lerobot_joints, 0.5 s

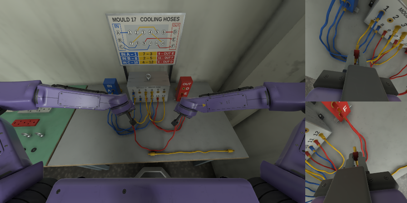R joints 125 41 44 129 50 73 -80, 459 -179 997, 40 -12 -91, -49 -86 -10, 15. L joints 124 41 51 129 52 75 -87, 459 148 1021, 42 6 -91, 39 -91 12, 15. Torso joints 829. Base. Head 0 52. Camera 125 0 1538, 62 0 -79, 0 -100 0
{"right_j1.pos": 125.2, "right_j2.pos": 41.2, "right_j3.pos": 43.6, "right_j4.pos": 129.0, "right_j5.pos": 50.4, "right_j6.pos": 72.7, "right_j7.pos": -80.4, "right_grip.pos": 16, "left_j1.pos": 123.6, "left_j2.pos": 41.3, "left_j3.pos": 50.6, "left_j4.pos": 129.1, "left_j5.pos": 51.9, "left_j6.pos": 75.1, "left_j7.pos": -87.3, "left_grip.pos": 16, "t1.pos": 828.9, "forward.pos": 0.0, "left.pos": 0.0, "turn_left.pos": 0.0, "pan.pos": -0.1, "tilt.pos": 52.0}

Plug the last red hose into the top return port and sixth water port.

{"right_j1.pos": 125.8, "right_j2.pos": 50.1, "right_j3.pos": 42.8, "right_j4.pos": 118.5, "right_j5.pos": 61.7, "right_j6.pos": 57.7, "right_j7.pos": -113.1, "right_grip.pos": 0, "left_j1.pos": 112.1, "left_j2.pos": 20.1, "left_j3.pos": 60.3, "left_j4.pos": 106.9, "left_j5.pos": 59.0, "left_j6.pos": 65.7, "left_j7.pos": -96.9, "left_grip.pos": 0, "t1.pos": 828.3, "forward.pos": 0.0, "left.pos": 0.0, "turn_left.pos": 0.0, "pan.pos": 0.1, "tilt.pos": 51.9}
